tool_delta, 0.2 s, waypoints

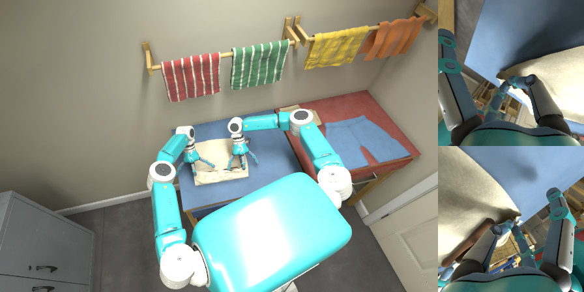R 72 1027 561, 16 78 -60, 17 -62 -76, 0, tips 0 -3 125, 75 0 122, 0 9 125, -75 0 122. L -167 1036 535, 13 84 -53, -19 55 81, 0, tips 0 3 120, 95 0 109, 0 -10 119, -97 0 107. Base. Camera 1868, -4 83 56, 100 5 0

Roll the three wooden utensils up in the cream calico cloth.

R500500500500500500500t500522486i501500500m500471479r500500500 L500501500t500491494i502500498m500508496r501500501 B500500500
